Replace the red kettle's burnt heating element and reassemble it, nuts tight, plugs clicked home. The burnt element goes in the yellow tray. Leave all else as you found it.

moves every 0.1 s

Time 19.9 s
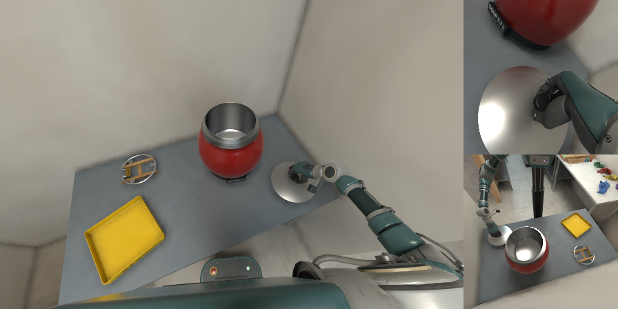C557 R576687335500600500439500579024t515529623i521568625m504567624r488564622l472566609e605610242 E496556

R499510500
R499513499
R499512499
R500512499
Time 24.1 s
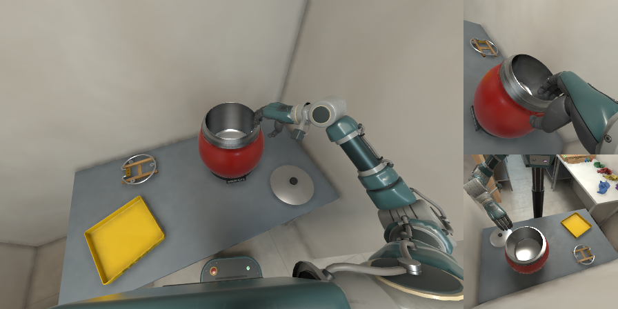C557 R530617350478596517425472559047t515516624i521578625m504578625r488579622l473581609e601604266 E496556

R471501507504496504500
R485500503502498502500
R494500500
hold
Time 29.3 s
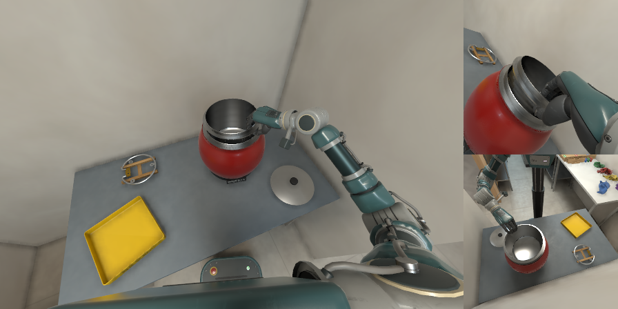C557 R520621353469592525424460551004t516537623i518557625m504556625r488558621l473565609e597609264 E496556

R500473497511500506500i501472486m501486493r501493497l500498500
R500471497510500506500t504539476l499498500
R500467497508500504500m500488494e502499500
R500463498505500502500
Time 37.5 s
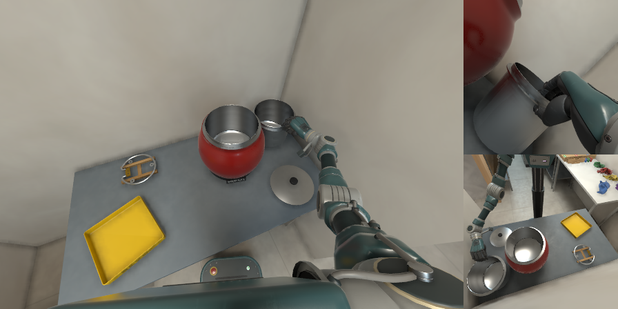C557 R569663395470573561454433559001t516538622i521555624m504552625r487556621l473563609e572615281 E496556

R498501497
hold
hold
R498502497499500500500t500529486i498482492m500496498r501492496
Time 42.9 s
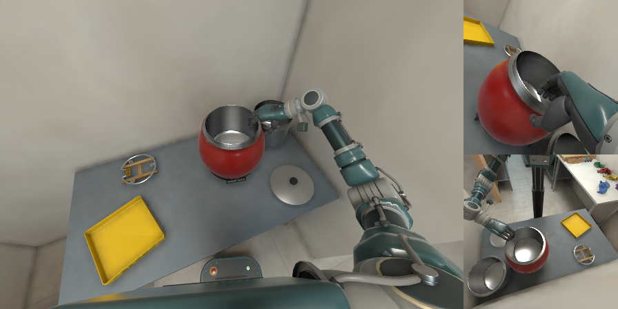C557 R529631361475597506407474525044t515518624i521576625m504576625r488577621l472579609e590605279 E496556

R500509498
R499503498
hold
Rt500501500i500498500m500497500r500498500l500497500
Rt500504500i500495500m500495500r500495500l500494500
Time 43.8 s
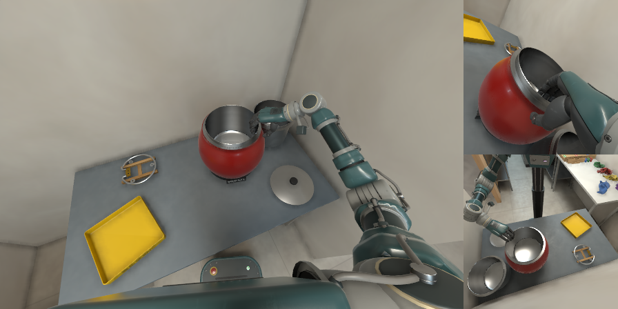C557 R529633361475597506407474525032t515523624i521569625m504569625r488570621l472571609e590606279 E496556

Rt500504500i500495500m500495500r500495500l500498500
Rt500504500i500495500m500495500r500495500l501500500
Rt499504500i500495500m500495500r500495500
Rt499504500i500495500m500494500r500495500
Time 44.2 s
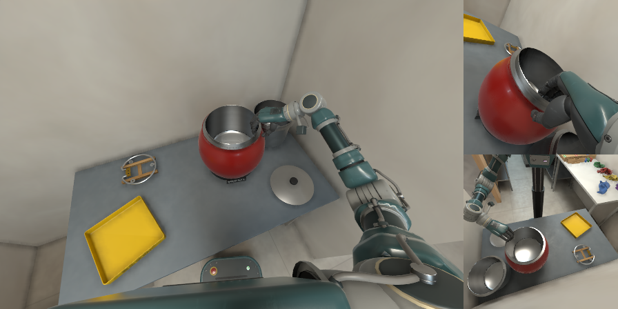C557 R529633361475597506407474525021t515527624i521564626m504563626r488564622l473570609e590606279 E496556

Rt500504500i500499500m500494500r500498500
Rt500504500m500500499r500501500
Rt500504500m500501499
Rt500504500
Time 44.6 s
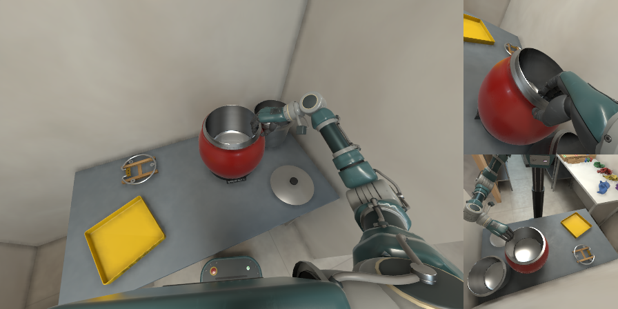C557 R529633361475597506407474525016t515532624i521563626m504562626r488564622l473570609e590606279 E496556

Rt500504500
Rt500504500
Rt500502500
Rt501506498i500494499m500497499r500499499
Rt501514495i500490497m500495498r500498499
Rt502520492i500487496m501493497r500497499l500499500
hold
R499497499i499487496
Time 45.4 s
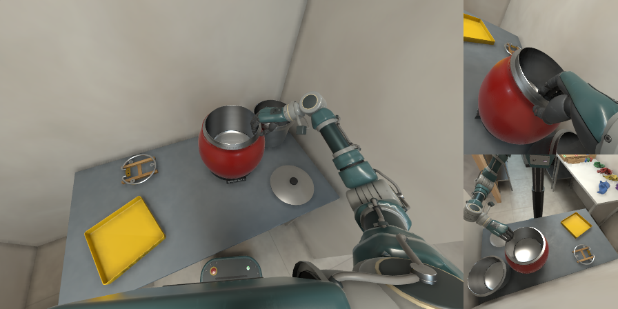C557 R529633361475597506407474525010t515537624i521562626m504562625r488564621l473570609e590606278 E496556

R499494499m500493498l500498500
R499491499
R499489499
hold
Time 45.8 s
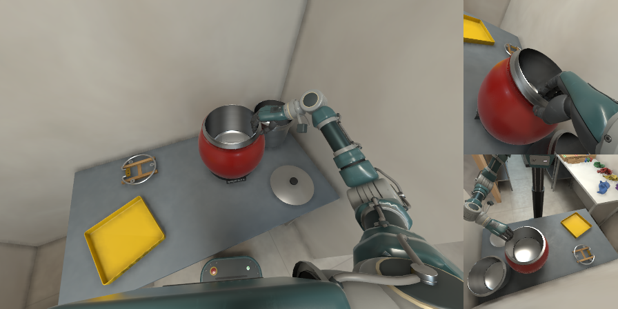C557 R529631361476597506407475525010t515537624i520562626m504561626r488564621l473569609e590605279 E496556

R500495498
R500496498
hold
R500496498501500501500t502522491i500485494m500492496r500497499
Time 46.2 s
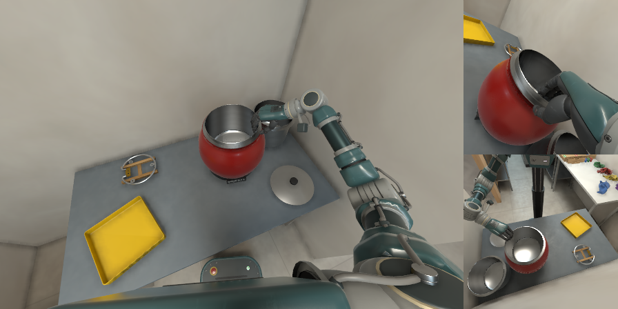C557 R529631360476597506407475525010t516537624i520562626m504561626r488564621l473569609e590605279 E496556

R500497498502500503500t504535481i499477490m501488494r500495498l500498500
R500497498503500506500t506542473i499472486m501485492r501494498l500497500
R500497498504500509500t506542473
R500497499504500511500i501471486m500484492r501493498l500497500
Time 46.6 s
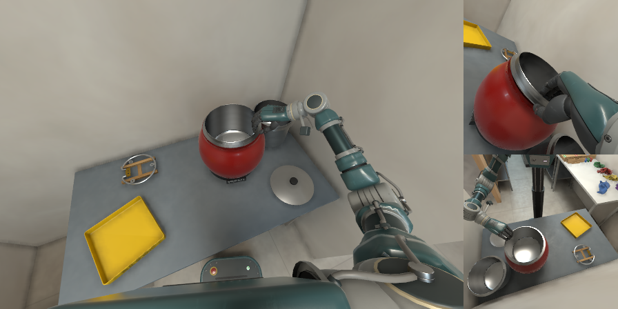C557 R529630360467594510409466524008t516540623i520563626m505562626r488564622l473567609e590607277 E496556

R500497499505500512500t505540474m500483491
R499496499505500512500t504540475i499469485r500492497l500497499
R499496498505500513500
R500496498505500513500
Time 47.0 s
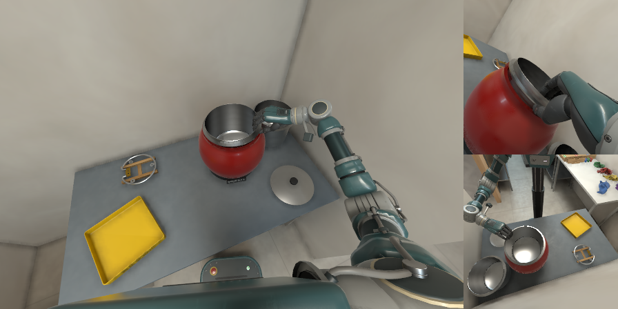C557 R528629361452587515416450521007t517538623i520561625m504559625r487562621l473565608e589611273 E496556

R502497497505500512500t504542473i499472487m501487493l500499500
R502497497505500512500
R503497497505500512500
R503496497506500511500
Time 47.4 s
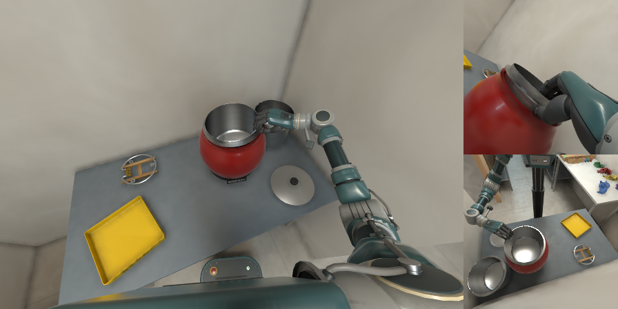C557 R528629361439577521425436517005t517540623i522561625m504558624r488561621l473566609e587615269 E496556

R504492497505499509500t504540475i498473488m500489495r501495499l500498500
R504487496503499507500
R503481497
R502478497r500493498
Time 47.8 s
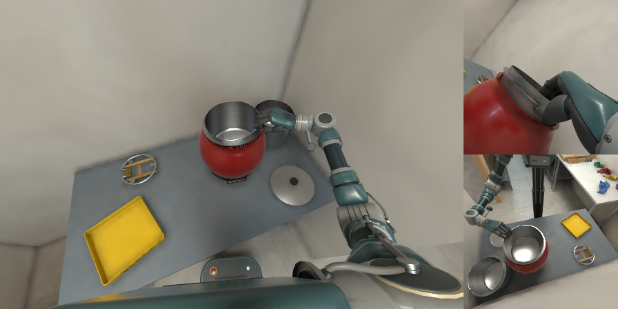C557 R528626360434572523430431515005t517540623i521561625m504557624r488562621l473565609e585617268 E496556

R502481497
R502487497501500502500t506541473i499473488r500494498l500498500
hold
hold
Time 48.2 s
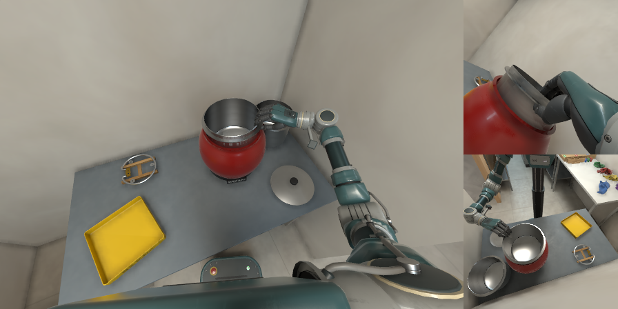C557 R528623360434571523430430515004t517540622i519562625m503557624r487561622l472564609e586616268 E496556

R500496497502500503500
R497496496504500505500
R496488495504499505500
R495477496503499505500e501498503
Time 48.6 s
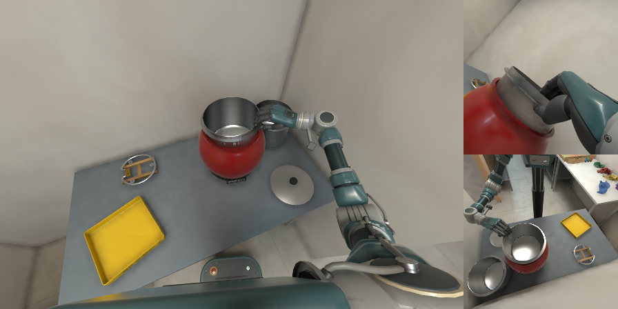C557 R527621360431568525433427512005t517540622i519562625m503557624r487561622l473564609e584617268 E496556

R496463498r501493497l500498500
R498455498
R499450498
R499451498
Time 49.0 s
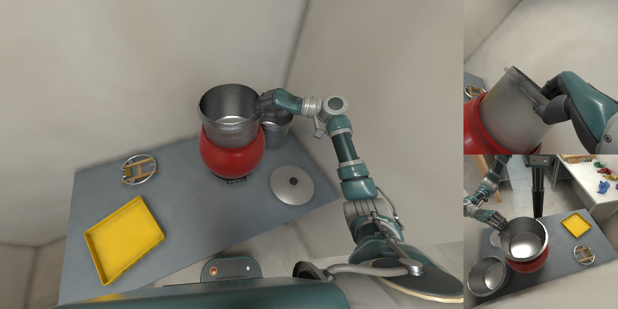C557 R526604360431567526433427512005t517540622i519562625m503557624r487561622l472563609e588613270 E496556

R500451498
R499451497
R496455490501498503500
R491462481501495504500t504540474i501471487l500498500e506491505
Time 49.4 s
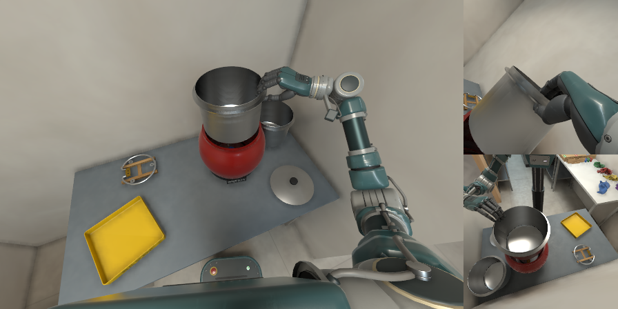C557 R526586358430567524433427510005t517540622i519563625m503557624r487561622l472563609e591608275 E496556

R485476468501491503500e505498497
R480490457501489503500
R477499452501487503500
R476501452501486503500l501497499
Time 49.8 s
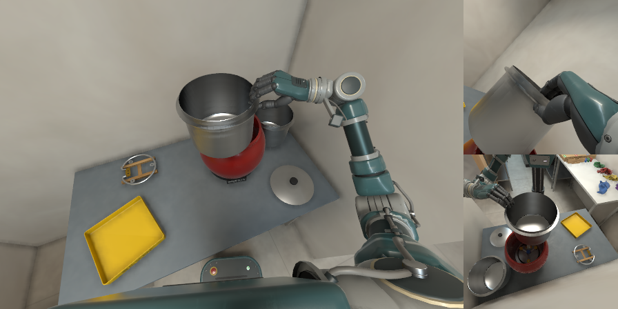C557 R518583341427567513432426500005t517540622i519562625m503557625r487561622l472563609e593608272 E496556

R477501453501486503500
R477501452500487503500
R477501452500487503500
R477502452500487503500
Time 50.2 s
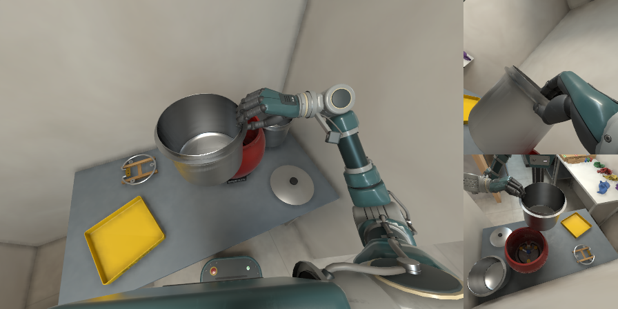C557 R509584321426567500434426487005t517540622i519562625m503557625r487561622l472562609e592612268 E496556

R478509455500487503500e496511487
R480518458500488503500
R484530466500491503500
R488540474500493503500
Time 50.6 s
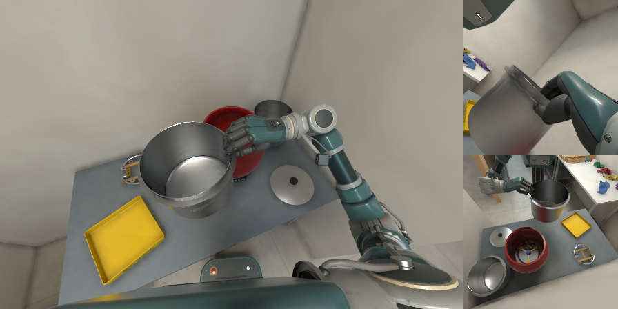C557 R502594306426567489436426478005t517540622i519562625m503557625r487561622l472561609e591616262 E496556

R492547482500495503500
R494549488500497502500
R495550491499498502500
R496550491499498502500
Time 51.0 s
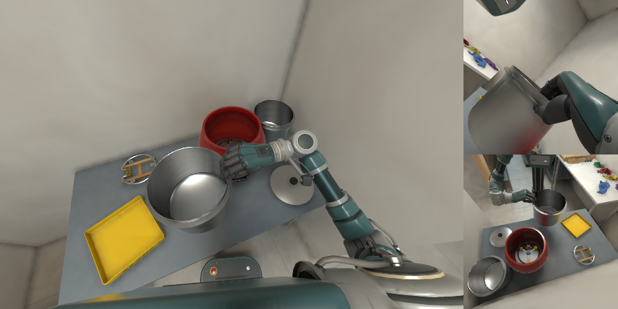C557 R499615301427567485437426475005t517540622i519562625m503557625r487561622l472561609e588622252 E496556

R496550490500497503500
R496550490500497503500
R496550491t503540475l501499500
R496549491500498502500e491507490
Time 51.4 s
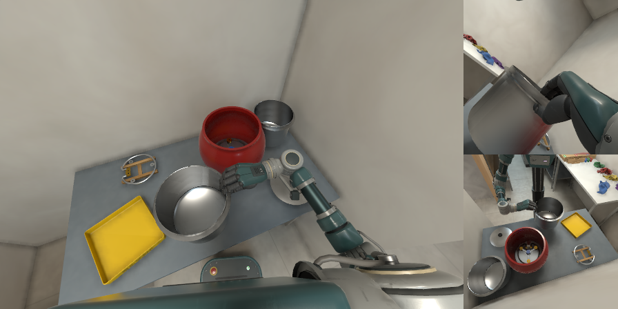C557 R498636298427566483438426473005t517540622i519562625m503557625r487561622l472561609e583626245 E496556

R496544491500498502500
R497538492500498502500
R497529494
R498520496499499503500
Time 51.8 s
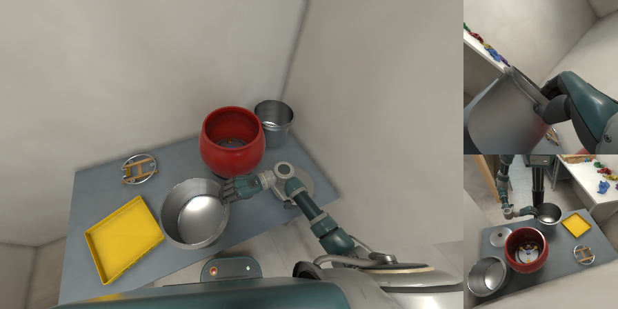C557 R496652295428567482439426471005t516540622i519562625m503558625r487562622l472562609e580629243 E496556

R499509497499499503500
hold
hold
hold
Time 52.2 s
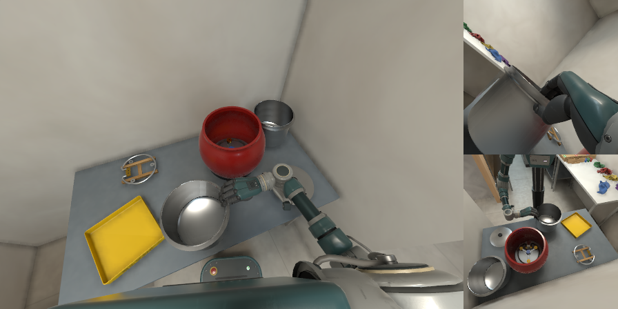C557 R496653295428567481439426471005t516540622i519562625m503558625r487562622l472562609e579629243 E496556

hold
R499498499499500503500
R500501500499500504500
R501507500499500505500
R502513501500500506500
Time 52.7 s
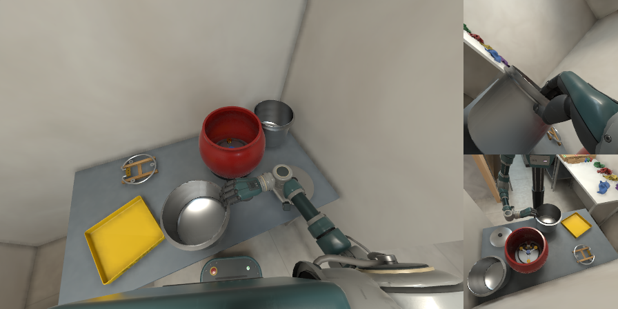C557 R497656295427565481441425471005t516540622i519562625m503558625r487562622l472562609e579629243 E496556

R501516501500500506500
R501514501500500505500
R501511500500500504500t502540475i500471487m501489494r501492497
R500509499
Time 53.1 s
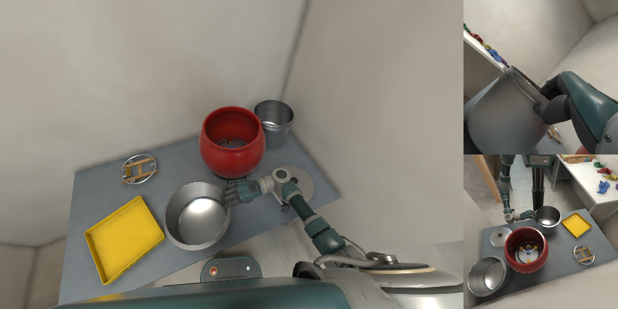C557 R497662296425563481443423471005t516540623i521562625m503558625r488562622l473562609e576630243 E496556

R500508499
R499506499i498473488l500498500
hold
hold
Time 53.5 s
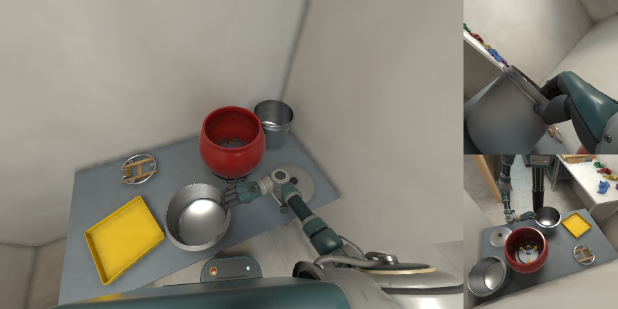C557 R497664296424563481443423471005t516540622i520562625m504558625r488562622l472561609e575631244 E496556

R500499498i500472487r501491496
hold
R500500498500500500500t500522490i500485495m501494497r500495498
Rt500501500i500500501m500499500r499500500l499500500
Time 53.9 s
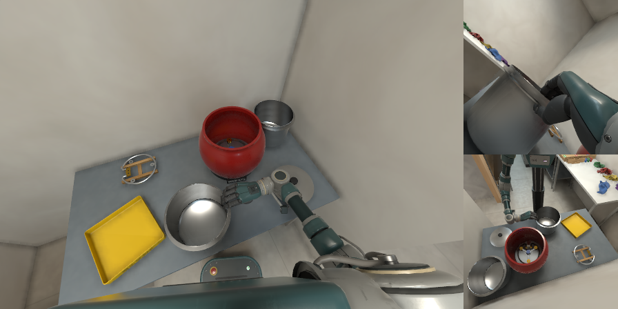C557 R497664296425564482442424471006t516540622i519563625m504558625r487562622l472561609e575631244 E496556

Rt500499500i500501500m500501500r500501500l500501500
Rt500498500i500500499m500502500r501502500l500502500
Rt500498500i500500499m500502499r501502500l501503500
Rt500497500i500501500m500503500r500503500l500504500
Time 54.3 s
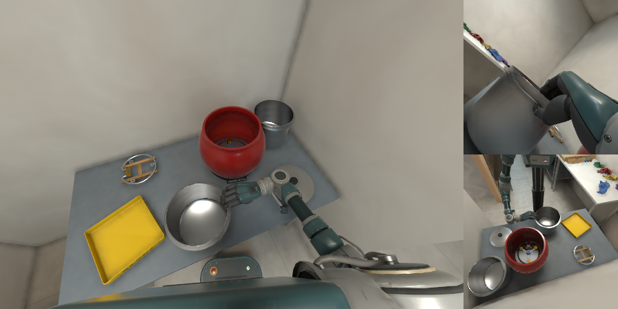C557 R497664296424563481443423471011t517537623i519566626m504561625r488565623l472564609e575631244 E496556

Rt499488501i501507500m500509500r500507499l500508500
Rt499479501i501513499m500514500r500511499l500512500
R499500499t499479501i502518499m500517500r500515499l500516500
Rt499484501i501513500m500514500r500513500l501514500
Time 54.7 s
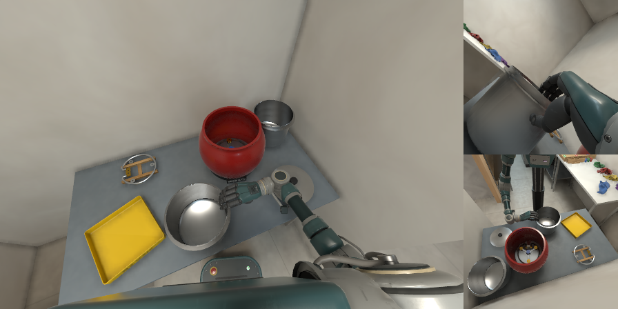C557 R497664296424563481443423471048t515516624i521582625m504577625r488579622l472580610e575631244 E496556

Ri501505500r500507500
Ri500499500
hold
hold
R499495499
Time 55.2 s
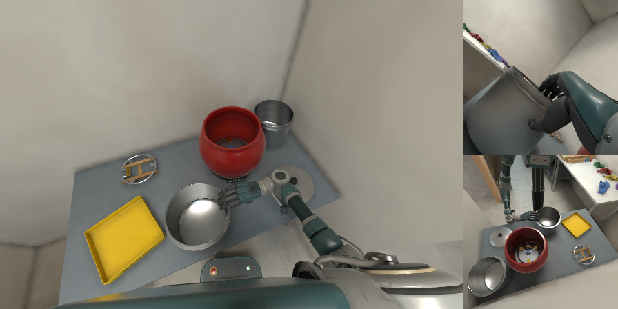C557 R497664296424563481443423471058t515511624i521583625m504583625r488583622l473585609e575631244 E496556

R500486500
R501477500
R501471500
R502468502500501499500t500501500i500499500m500499500r500496500l500496500
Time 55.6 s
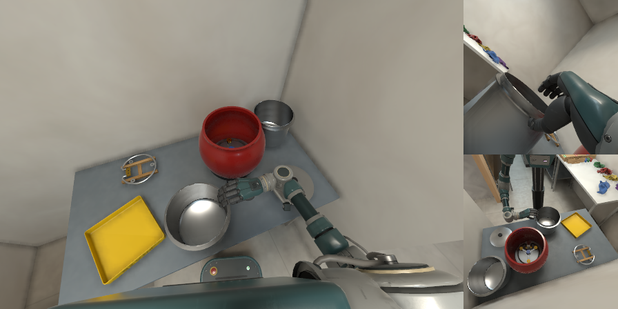C557 R498655296424563481443423471058t515511624i521583625m504583625r488583622l473585609e577630243 E496556

R505467508500504497500t501514499i500493500m500497500e516492500
R509465516500509495500t500503500i500497500m500498500r500498500l500499500e520490500
R513461524500514493500t501509499i500495500m500497500r500499500l500499500
R514459529500517491500t500497500i500499500
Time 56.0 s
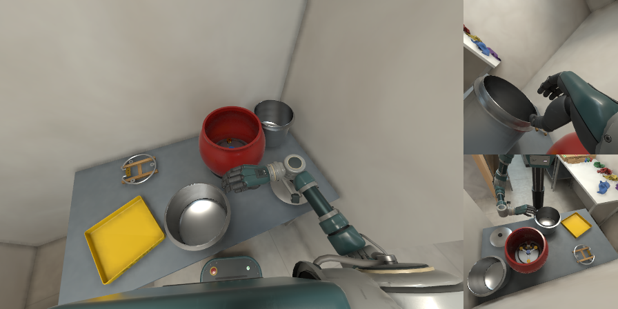C557 R503640305428569492433428480045t515519624i521578625m504580625r488580622l473581609e584626243 E496556

R515458531500518490500
R516462534499519489500i500501500
R518470539498522489500
R520481543497524488500
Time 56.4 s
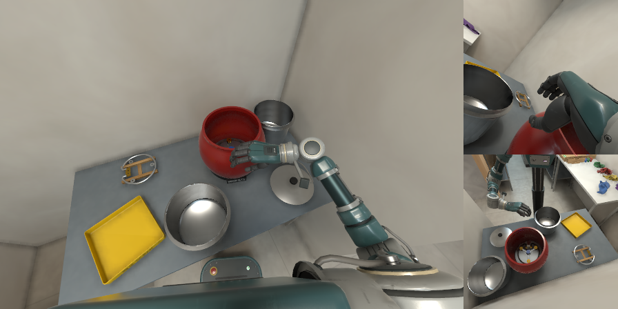C557 R510627321440580509420440503048t515516624i521578625m504579625r488579622l473581609e593620247 E496556

R522490545496525487500
R523496547495526487500
R522498548493527487500
R521497545492525488500
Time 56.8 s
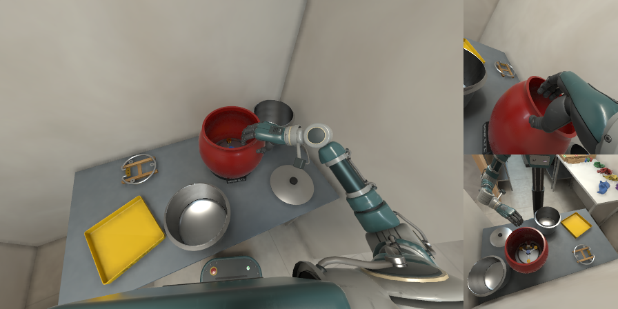C557 R520625341461590520418457537048t515516624i521578625m504579625r488579622l473581609e597614254 E496556

R518494540493522490500
R513499527495516493500
R506510512
R501515501
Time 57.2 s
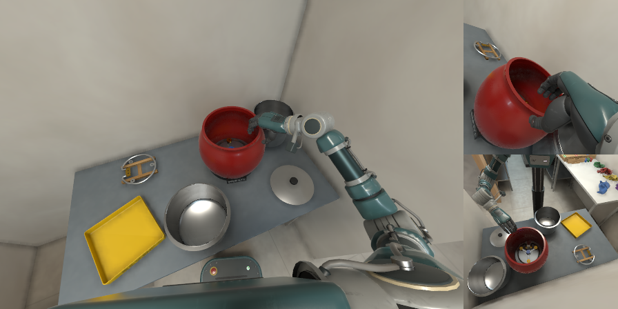C557 R526627350472594519423466554048t515516624i521578625m504579625r488579622l473581609e597611261 E496556

R498509498500500500500
R498502499
hold
R499500499
hold
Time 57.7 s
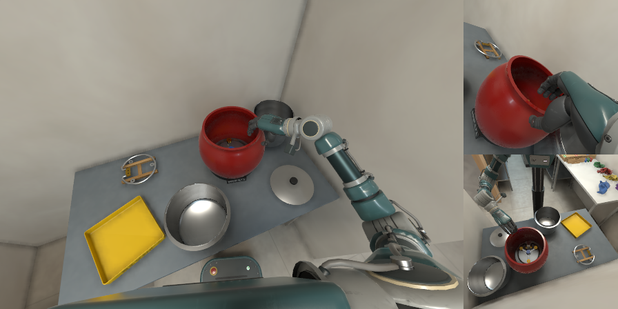C557 R526629350472594520423466554048t515516624i521578625m504579625r488579622l473581609e597612260 E496556

hold
R500499498
hold
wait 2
R498509499t500498500i500502500m500502500r500501500l500502500
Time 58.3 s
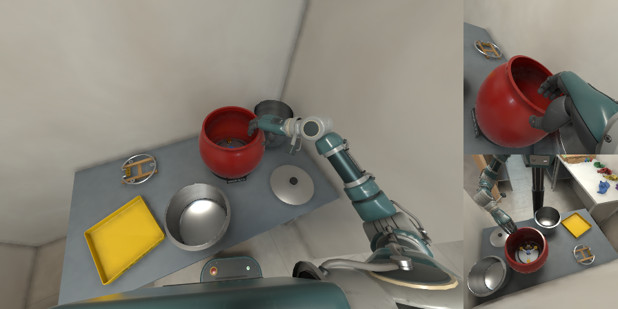C557 R526628350472594520423466554048t515516624i521578625m504579625r488579622l473581609e597612260 E496556

R498519499
R498527499
R499527500r500501500
R499524500
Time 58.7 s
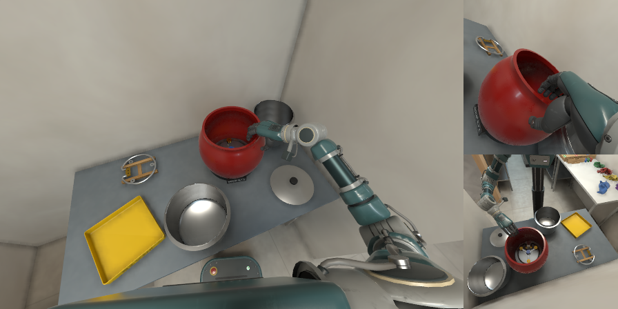C557 R526638350472594519423466554052t515514624i521580625m504581625r488580622l472583609e595614258 E496556

R499518500
R499509499
hold
hold
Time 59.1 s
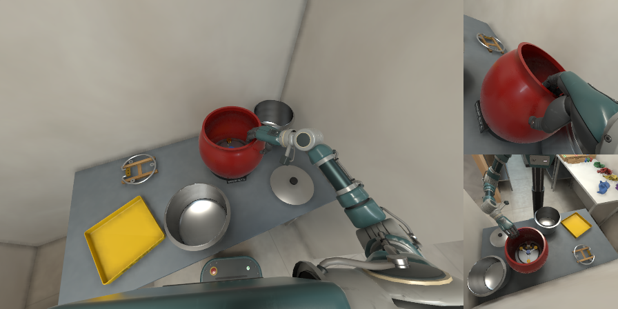C557 R526643351472594520423466554052t515514624i521580625m504581625r488581622l472583609e594616257 E496556

Rt500503500i500497500m500497500r500497500l500498500
Rt500505500i500495500m500495500r500495500l500496500
R499500499r500495500
Rt500504500i500496500m500495500r500495500l500496500
Rt500504500i500496500m500495500r500495500l500500499
